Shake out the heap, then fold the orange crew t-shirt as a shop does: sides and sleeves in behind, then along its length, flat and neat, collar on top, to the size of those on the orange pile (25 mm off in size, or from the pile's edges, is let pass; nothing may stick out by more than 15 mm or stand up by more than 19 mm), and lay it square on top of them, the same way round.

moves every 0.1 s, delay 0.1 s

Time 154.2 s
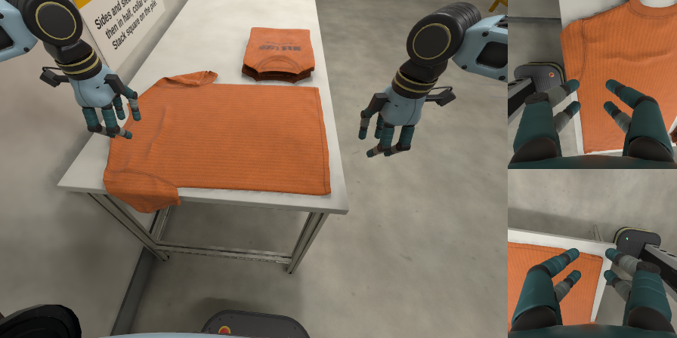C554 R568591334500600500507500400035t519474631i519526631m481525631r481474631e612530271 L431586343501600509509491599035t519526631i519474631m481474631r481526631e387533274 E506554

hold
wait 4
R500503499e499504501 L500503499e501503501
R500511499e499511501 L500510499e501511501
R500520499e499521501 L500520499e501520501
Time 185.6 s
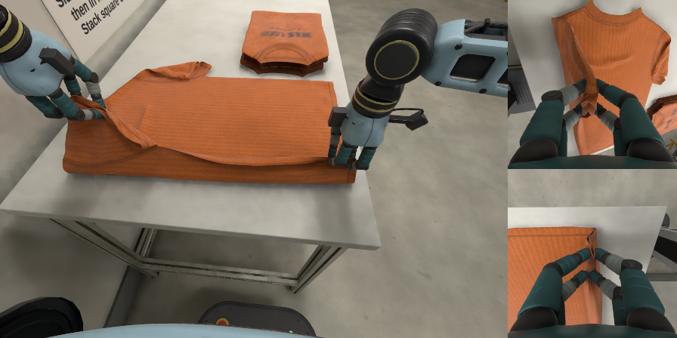C555 R546589317499600500491500400000t519492631i519508632m481501631r481486631e608527273 L429565328503595531508469595000t519504631i519490632m481488632r481503630e381552265 E506554

R499500490 L500500490 B507501500
R499499491 L500499490500501500500 B506500500
R500499492e500496498 L500499492 B505500501
R501499494 L501499493 B504500501
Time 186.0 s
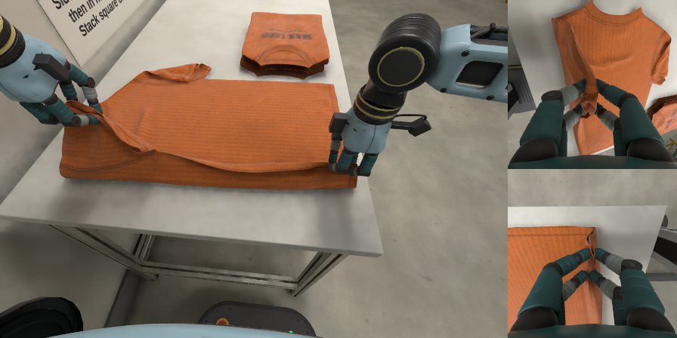C555 R546589314499600500491500400000t519492631i519508632m481501631r481486631e610527272 L429565325503595531509469595000t519504631i519490632m481488632r481503630e380551262 E506554

R501500496
hold
hold
hold
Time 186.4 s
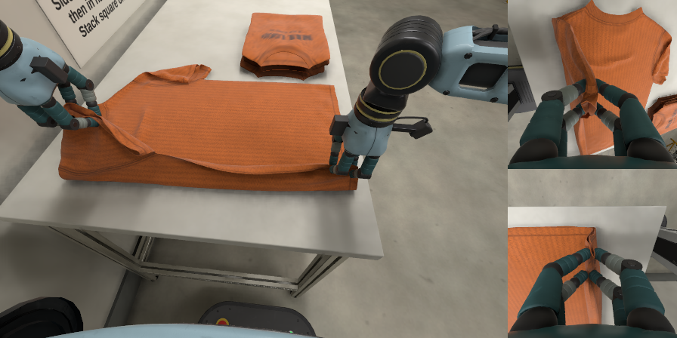C555 R546590313499600500491499400000t519492631i519508632m481501631r481486631e610526272 L429566324503595531509469595000t519504631i519490632m481488632r481503630e379550261 E506554

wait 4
E500501
E500506
E500512
E500513
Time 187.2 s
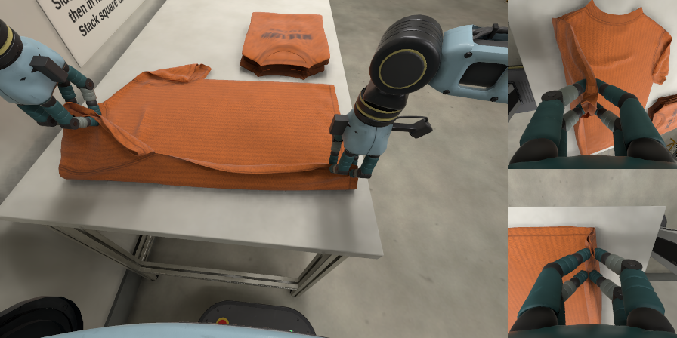C555 R546590313499600499491499400000t519492631i519508632m481501631r481486631e610526272 L429565324503595531509469595000t519504631i519490632m481488632r481503630e379550261 E506555

hold
hold
hold
hold
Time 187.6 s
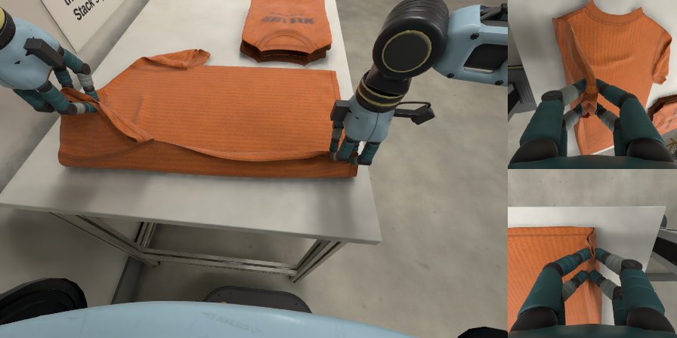C558 R546589314499600499491499400000t519492631i519508632m481501631r481486631e610525273 L429565325503595531509469595000t519504631i519490632m481488632r481503630e379549262 E506557

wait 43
R501500502499500500500 L501500505498500500500
R501500505498500500500 L501502512497500500500
R501501510496500500500 L502505522494500501500
R500501514495500501500 L503508529492500501500e518509537
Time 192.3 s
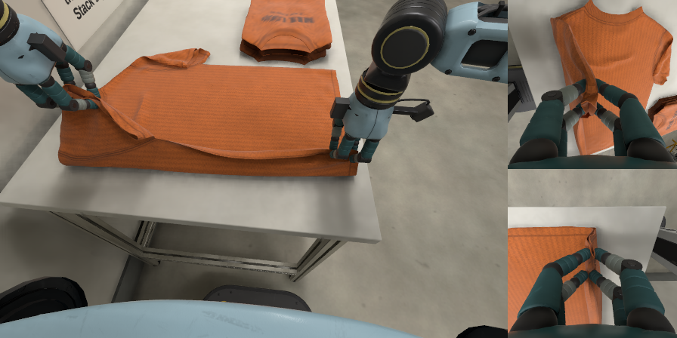C558 R546589315499600498491498400000t519492631i519508632m481501631r481486631e609526273 L429565328503596529509471595000t519504631i519490632m481489632r481503630e380550264 E506557

R500502516494500501500 L503511533491500501500e519505536
R501502516494500501500 L503512534490500501500e519500533
R501503515493500500500 L503514533491500502500e519498530
R501503514493500500500 L503515532491500502500e520496529
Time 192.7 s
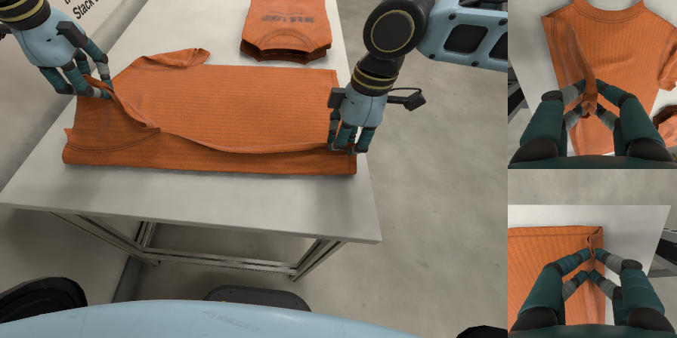C558 R546589320499600491491490401000t519492631i519508632m481502631r481486631e606526277 L430569338503598517509482598000t519504631i519490632m481489632r481503630e386552275 E506557

R501505513493500501500 L503518531491500502500e519492526
R501506512493500501500 L502521530491499502500e519491524
R502507512493500501500 L502523528491499501500e518491521
R502508511493500501500 L502525527492500501500e519492521
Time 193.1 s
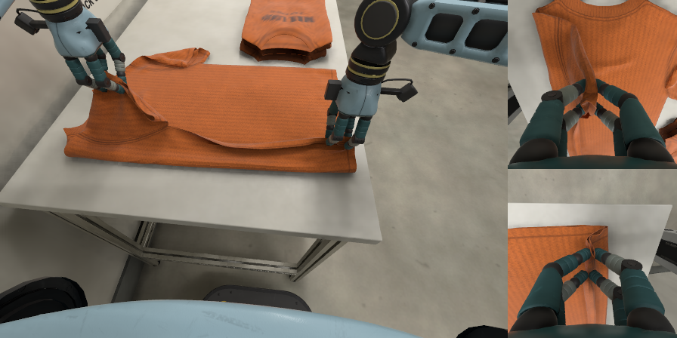C558 R546591325498598482491482402000t519492631i519508632m481502631r481486631e602528281 L430575348501600506509494599000t519504631i519490632m481489632r481503630e392550284 E506557

R501509511493500501500 L502526525492500501500e520494520
R501510510493500501500 L501528523492500501500
R501510509493500500500 L501529521492500502500
R501511508494500500500 L501530519493500502500
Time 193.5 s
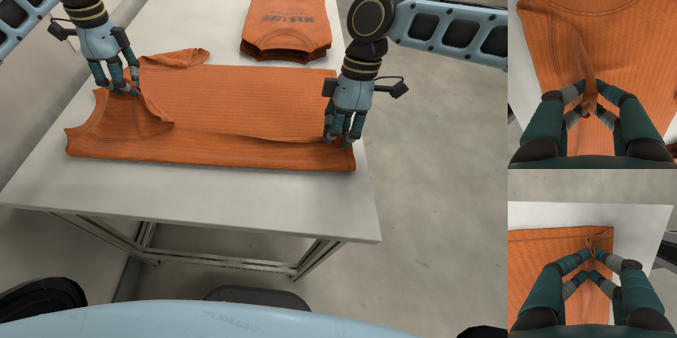C558 R546594328497596473491473404000t519492631i519508632m481502631r481486631e598531285 L431584357500600495509505599000t519504631i519490632m481489632r481503630e399549291 E506557

R502511508494500500500 L502532518493500501500
R502512507494500501500 L502532516493500501500
R501511505494500501500 L501529512494500501500
R501509503 L501523508495500501500
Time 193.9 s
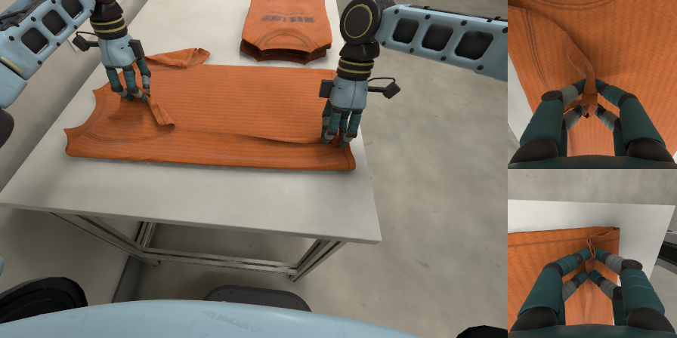C558 R547598331497594466491465407000t519492631i519508632m481502631r481486630e594534288 L431595363499599486510514599000t519504631i519490633m481489632r481502630e407551297 E506557

R500505501498500500500 L500514504
hold
hold
R501500499
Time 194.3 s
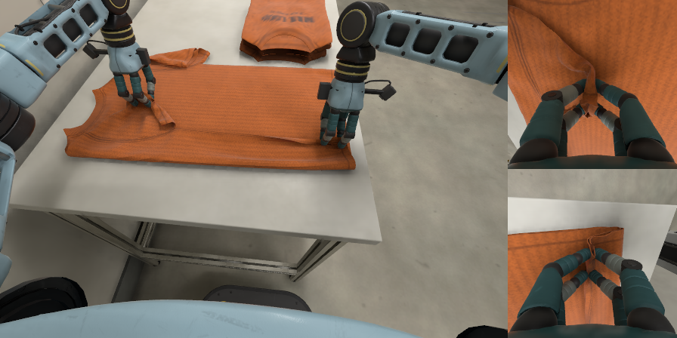C558 R546600332496593463491463408000t519492631i519508632m481502631r481486630e592537289 L431599364499598483510518598000t519504631i519490633m481489632r481502630e412552300 E506557

hold
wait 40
R500500497 L501500499
R500501496 L501501500
R500501495 L501502500
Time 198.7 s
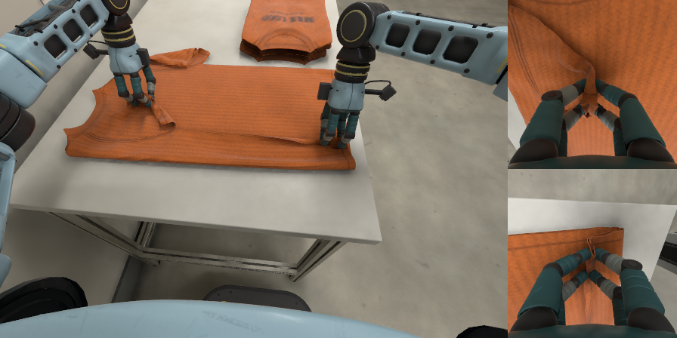C558 R546600332497593463491463408000t519492631i519508632m481502631r481486630e592537289 L431600364498599483509517598000t519504631i519490633m481489632r481502630e412553300 E506557

R500501495 L501502500
R499501494 L501502500
R499501495 L501502500
R499501496
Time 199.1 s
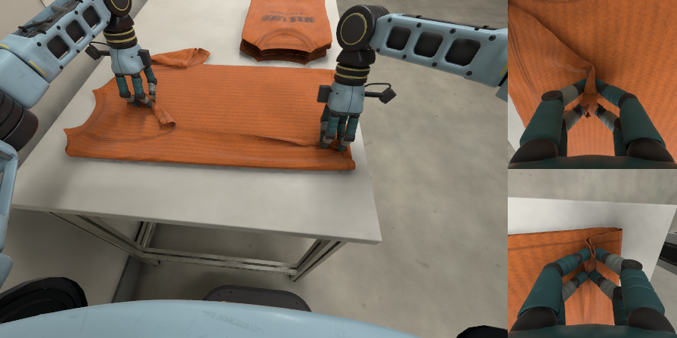C558 R546601330497593463491463408000t519492631i519508632m481502631r481486630e593537289 L431601365498598483509517598000t519504631i519490633m481489632r481502630e412553300 E506557

hold
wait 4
Rt500529481i500460467m500464467r500539472 L500499499t499471480i500544465m500542467r500464469
R501499500t500513491i500477484m500482485r500524487 L500499500t499488491i500526483m500526484r500482486
Rt500492499i500505497m500510498r500500498 Lt499511499i500498496m500499497r500510499
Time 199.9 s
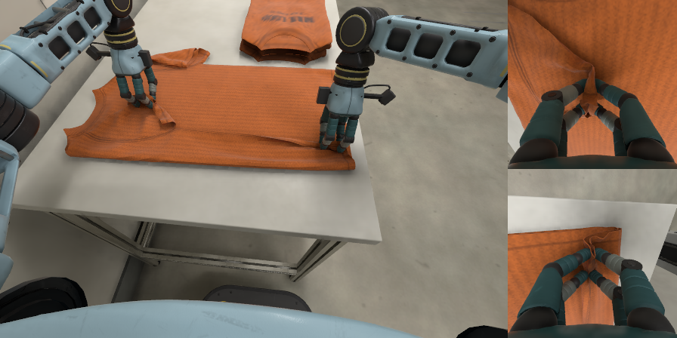C558 R546601330497593463491463408000t519492631i519508632m481502631r481486630e593537289 L431601365498599483509517598000t519504631i519490633m481488632r481503630e413553300 E506557

R501499501t500483500i500517499m500523500r500489501 L501498501t499521500i500485498m500486499r500522501
R501499501t500481502i500520501m500525501r500485502 L501498501t499523501i500481499m500483499r500524501
R501498502t500487501i500516501m500519501 L501497502t500515501i500484501
Rt500496500i500507500m500507500r500494500 Lt500504500i500493500m500494500r500507500
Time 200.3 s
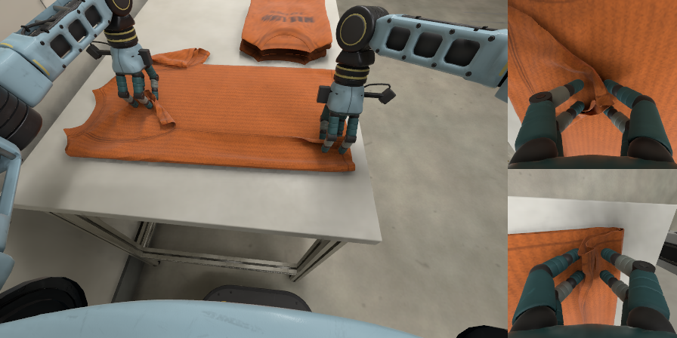C558 R546601330496593463491463408030t519476631i519522631m481522631r481477631e593537289 L431601366498598483510517598031t518525631i519477631m481477631r481522631e413553301 E506557

R500498501i500501500m500501500r500499500 Li500499500
L500499500t500497500i500504500m500504500r500495500
Rt500502500i500496500m500497500r500504500 Lt500494499i500511498m500511498r500489498
Rt500506499i500491498m500491498r500509498 L500499499t500490497i500517495m500517495r500483495
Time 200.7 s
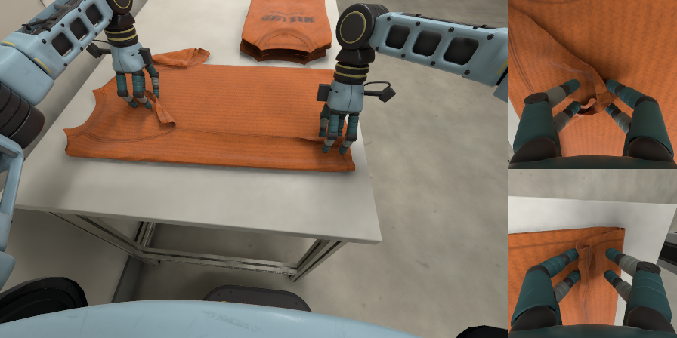C558 R546600331496593463491463408035t519474631i519526631m481526631r481474631e592537289 L431600367498598483510517598033t518525631i519476631m481475631r481524631e414552301 E506557

Rt500508498i500488497m500488497r500512497 Lt500492498i500512497m500512497r500488497
Rt500506499i500492498m500492498r500508498 Lt500496499i500505499m500505499r500495499
Ri500497500m500497500r500503500 Lt500499501i500499502m500499502r500501502
Lt500501501i500497502m500497502r500503502
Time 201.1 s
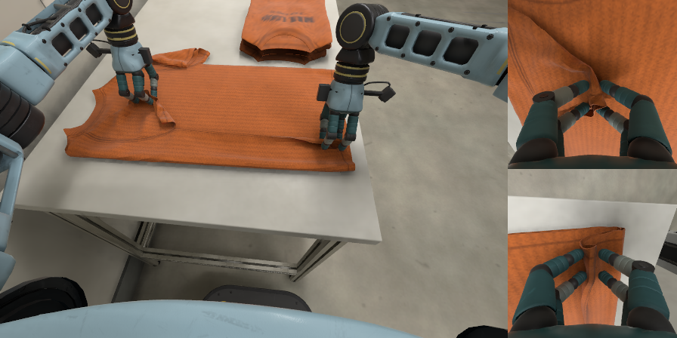C558 R546600331497593463491463408018t519482630i519515629m481516629r481484629e592537289 L431600367498598483510517598013t519517629i519488628m481488628r481512628e414552301 E506557

Rt500493501i500510502m500509502r500490502 Lt500501501i500497502m500497502r500503502
Rm500509502
Rt500494501 Lt500501501i500498501m500498501r500502501
hold
hold
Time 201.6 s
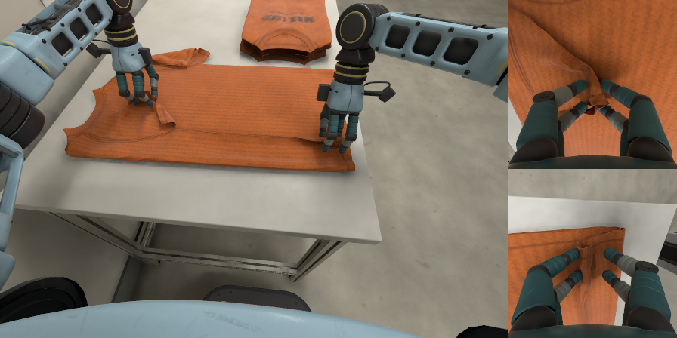C558 R546600331497593463491463408032t519475631i519524631m481524631r481476631e592537289 L431600367498598483509517598017t518518630i519485630m481485630r481515630e414552301 E506557

R501492500502500500500e499495500 L501492500502500500500
R501484502504500500500e500489498 L501484502503499500500
R501474506508500499500 L501474505506499500500
R502469508510499499500 L501468506508499499500
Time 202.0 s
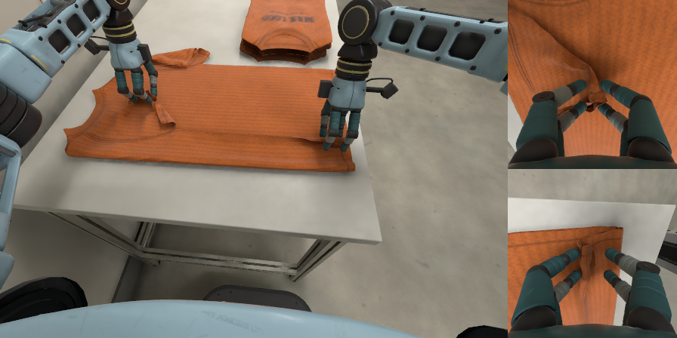C558 R546597332497594465491465407034t519475631i519525631m481525631r481475631e592535289 L432598367499599485509515598018t518518631i519484630m481484630r481516630e414552301 E506557

R503470511512496499500 L502468506509496499500r500501500
R503473513512492499500 L502471505509492499500t500507501i500490501m500490501r500510501
R505478515513489499500 L503476503508488499500
R506481517512487499500 L503478503507486498500
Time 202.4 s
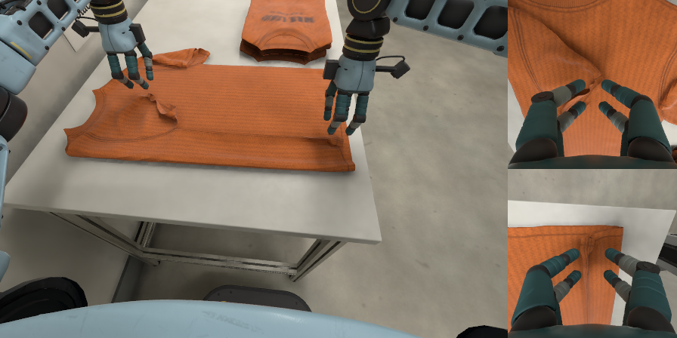C558 R547588336499598478496478403034t519475631i519525631m481525631r481475631e594530287 L432588370500600494504506600025t518522631i519480631m481480631r481520631e412548301 E506557

R509482518513486499500 L504479502507486498500t500502500
R511484519513485499500e501490496 L504480502508486498500
R513485521513485499500 L504482501508486498500e492494495
R514487522513486499500 L505484501508486498500
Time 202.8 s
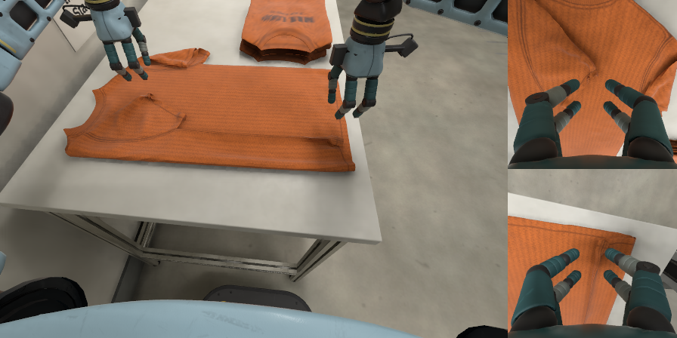C558 R550582343502600492512492401034t519475631i519525631m481525631r481475631e594527285 L433581371502600503487497599034t518525631i519475631m481475631r481525631e410547299 E506557

R516488524513486499500 L506486501507486498500
R518490525513486499500 L506488501507486499500
R520492527513486499500 L507490500508486498500
R520494527512486499500 L507492499508486498500
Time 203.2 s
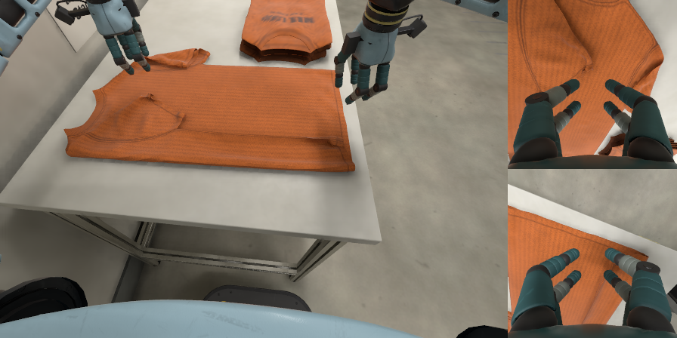C558 R555579352503600507528506404034t519475631i519525631m481525631r481475631e596525284 L435577372502599512471489595034t518525631i519475631m481475631r481525631e407545297 E506557

R518496524511488499500 L506495499507488498500
R515498519509491500500 L505497499505491499500
R510499512506494500500
hold
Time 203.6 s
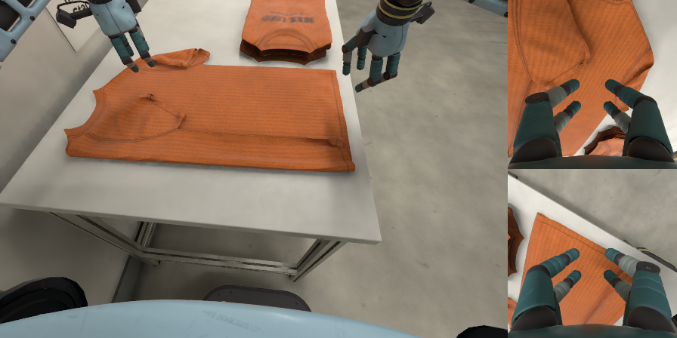C558 R561578360502598519540516410034t519475631i519525631m481525631r481475631e598527283 L437575373502598520459482589034t518525631i519475631m481475631r481525631e405546296 E506557

hold
hold
hold
B497498501
B488492505
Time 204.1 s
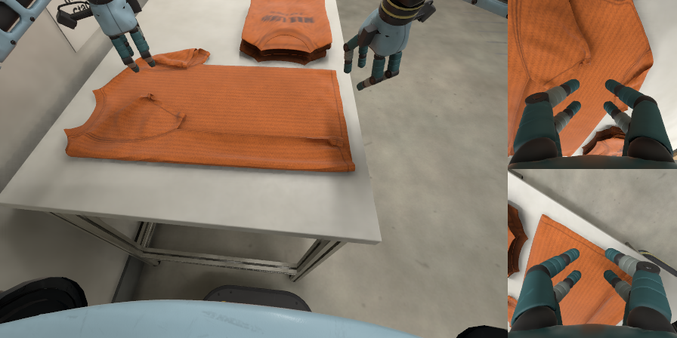C558 R561578361502598520542518411034t519475631i519525631m481525631r481475631e598527283 L437575373502598521458482589034t518525631i519475631m481475631r481525631e404546296 E506557

B475483509
B464475514
B456469516
B452466518
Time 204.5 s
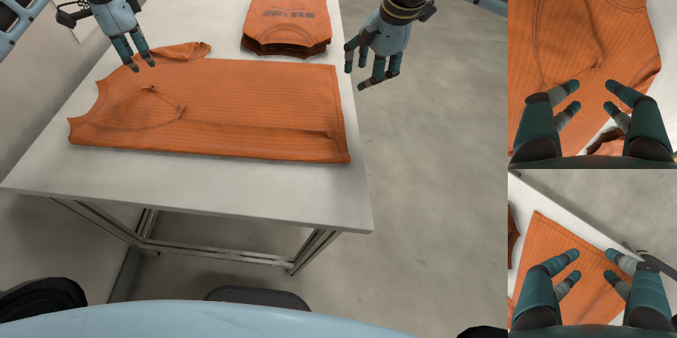C558 R562578360502598520542517411034t519475631i519525631m481525631r481475631e600527281 L437576372502598520458482589034t518525631i519475631m481475631r481525631e405546294 E506557

B452467518
B458470516
B466477513
B478485508
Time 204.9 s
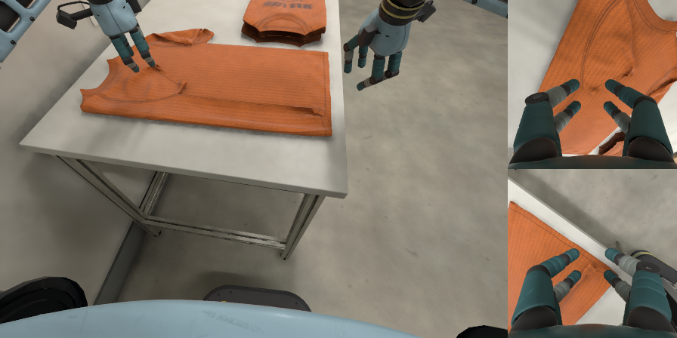C558 R561578361502598521542518411034t519475631i519525631m481525631r481475631e598527284 L437575373502598521458482589034t518525631i519475631m481475631r481525631e404546297 E506557

B491493504
B498494505
B499488510
B497478518
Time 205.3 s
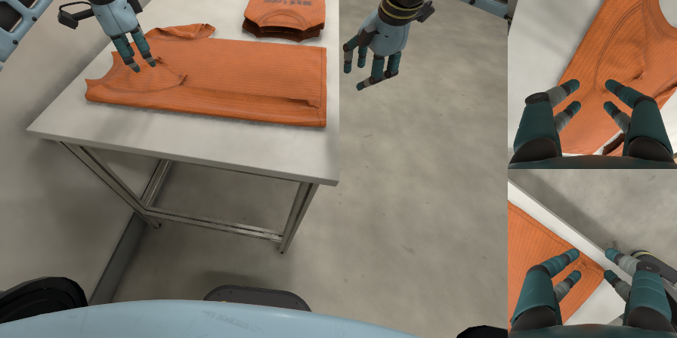C558 R561578362502598520542518411034t519475631i519525631m481525631r481475631e598527284 L437576373502598520458482589034t518525631i519475631m481475631r481525631e405546296 E506557

B496468525
B495460532
B494452538
B494446544
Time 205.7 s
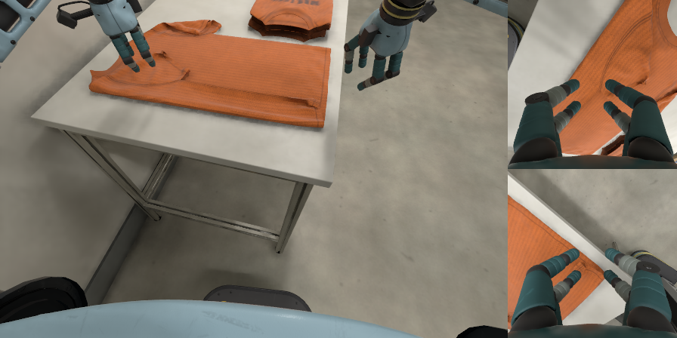C558 R562577361502598521542518411034t519475631i519525631m481525631r481475631e599527283 L437575373502598521458482589034t518525631i519475631m481475631r481525631e405546296 E506557

B493440549
B493435552
B493432555
B493429557
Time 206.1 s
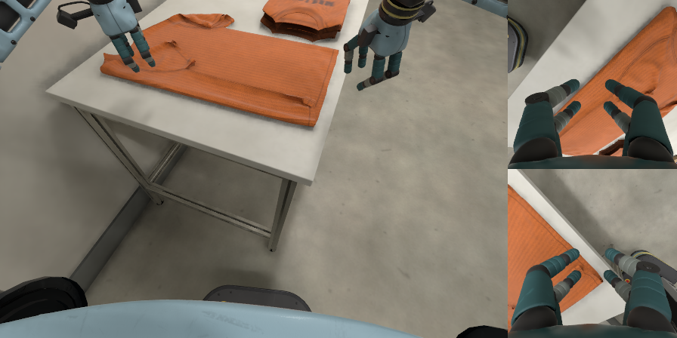C558 R562578361502598520542518411034t519475631i519525631m481525631r481475631e599527283 L437575373502598520458482589034t518525631i519475631m481475631r481525631e405546296 E506557

B492428558
B492428558
B493430556
B493432554
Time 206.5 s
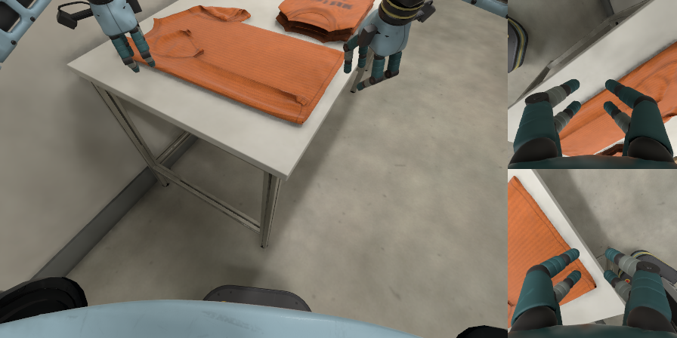C558 R561578361502598520542518411034t519475631i519525631m481525631r481475631e598527283 L437575373502598521458482589034t518525631i519475631m481475631r481525631e404546296 E506557

B493436552
B494441548
B494447543
B494453538
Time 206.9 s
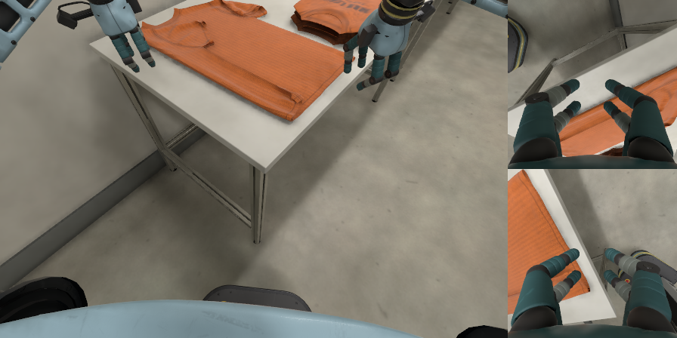C558 R561578361502598520542518411034t519475631i519525631m481525631r481475631e598527283 L437575373502598521458482589034t518525631i519475631m481475631r481525631e404546296 E506557

B495461532
B496469525
B497478517
B498487510
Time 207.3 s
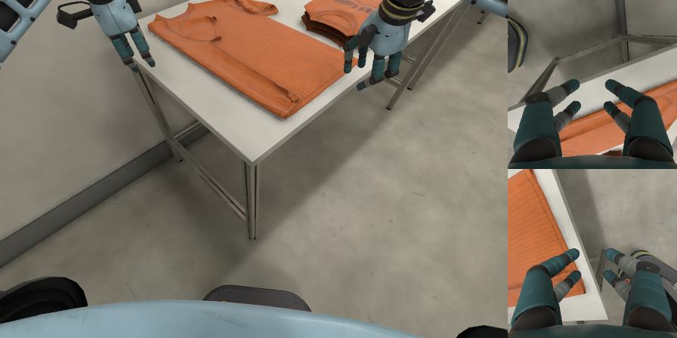C558 R561578361502598520542518411034t519475631i519525631m481525631r481475631e598527283 L437575373502598521458482589034t518525631i519475631m481475631r481525631e404546296 E506557

B500495504
B503494504
B508488508
B513480514
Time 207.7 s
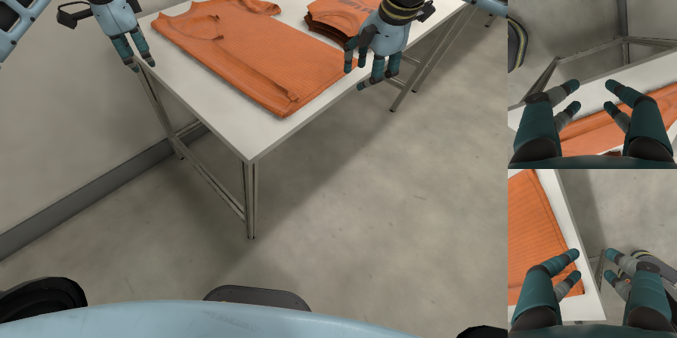C558 R561578361502598520542518411034t519475631i519525631m481525631r481475631e599527283 L437575373502598521458482589034t518525631i519475631m481475631r481525631e405546296 E506557

B517472518
B521464523
B526458527
B530454531
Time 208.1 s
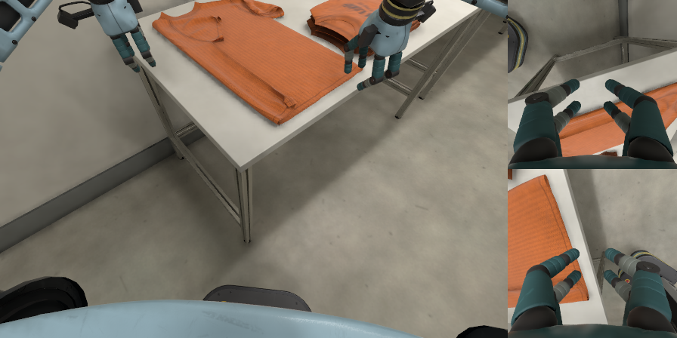C558 R562578361502598520542518411034t519475631i519525631m481525631r481475631e599527283 L437575373502598520458482589034t518525631i519475631m481475631r481525631e405546296 E506557

B533449534
B535445536
B537442538
B538440540
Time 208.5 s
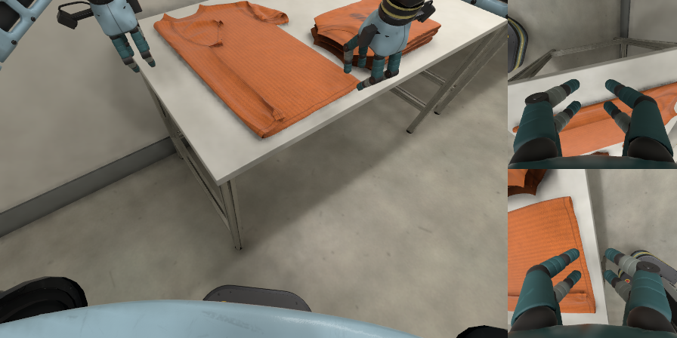C558 R562578361502598520542518411034t519475631i519525631m481525631r481475631e599527283 L437576373502598520458482589034t518525631i519475631m481475631r481525631e405546296 E506557

B539439541
B539439540
B538440539
B537442538
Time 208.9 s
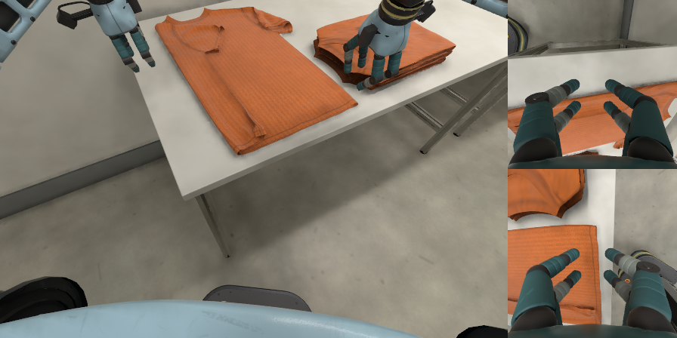C558 R561578361502598520542518411034t519475631i519525631m481525631r481475631e598527283 L437575373502598521458482589034t518525631i519475631m481475631r481525631e404546296 E506557

B535445537
B533449534
B529453531
B526459527
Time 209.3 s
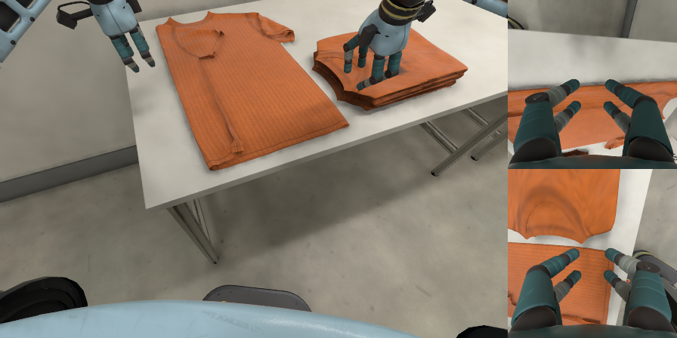C558 R561578361502598520542518411034t519475631i519525631m481525631r481475631e598527283 L437575373502598521458482589034t518525631i519475631m481475631r481525631e404546296 E506557

L499499498 B522465523
B517472518
B512479514
B508487509
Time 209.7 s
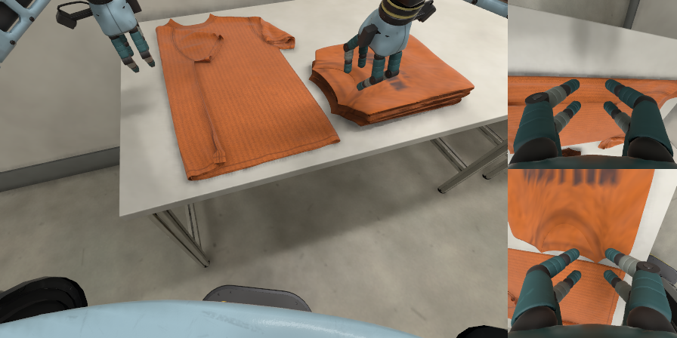C558 R561578361502598520542518411034t519475631i519525631m481525631r481475631e598527282 L437575372501598520458482589034t518525631i519475631m481475631r481525631e404546295 E506557

hold
B505499500
B513500500
B524500501
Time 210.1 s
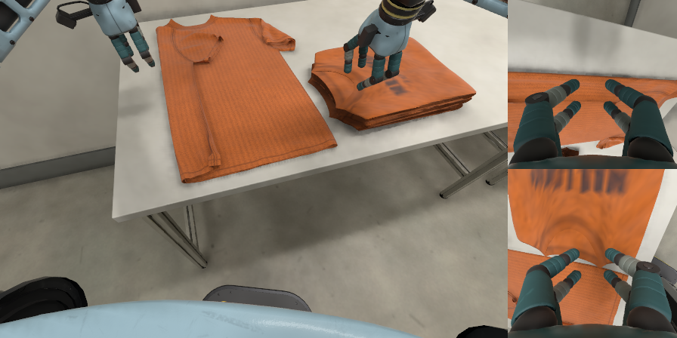C558 R561578361502598521542518411034t519475631i519525631m481525631r481475631e598527283 L437575372502598521458482589034t518525631i519475631m481475631r481525631e404546296 E506557

B533500501
B541500500
B547500500
B551500501
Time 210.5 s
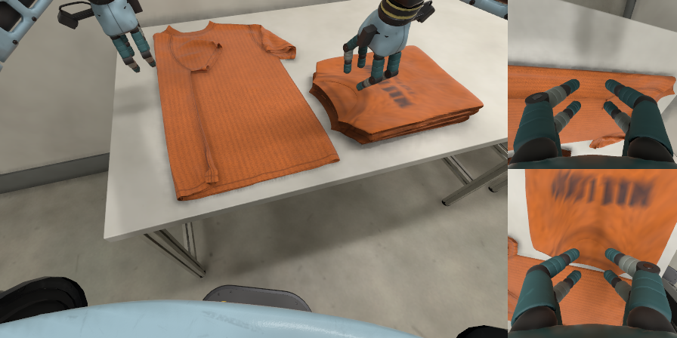C558 R561578361502598520542518411034t519475631i519525631m481525631r481475631e598527284 L437575373502598520458482589034t518525631i519475631m481475631r481525631e405546296 E506557

B553500501
B553500501
B551500501
B547500501
